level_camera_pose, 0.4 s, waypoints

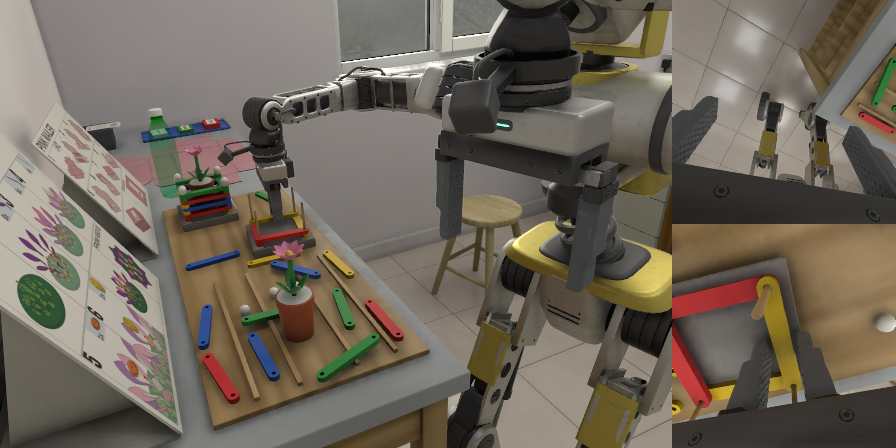R -155 418 938, 0 100 0, -29 0 96, 24. L 128 202 358, 0 100 0, -62 0 78, 110. Base. Camera 1355, -3 43 90, 100 7 0
R461604485500600500471500596024 L532551339500600500438500578110 B500500500

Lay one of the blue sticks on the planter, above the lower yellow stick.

R461597484500600500470500595029
